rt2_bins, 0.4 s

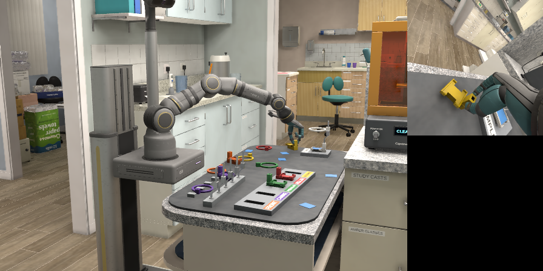R 512 450 49, 0 0 -100, 73 69 0, 4, tips 13 27 104, 13 50 105, 6 37 60. Base. Camera 970 -1558 481, -41 89 -19, 91 41 -1

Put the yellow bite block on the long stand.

0 131 110 146 128 128 102 255 129 128 128 128 127 128 128 128 125 128 128 128
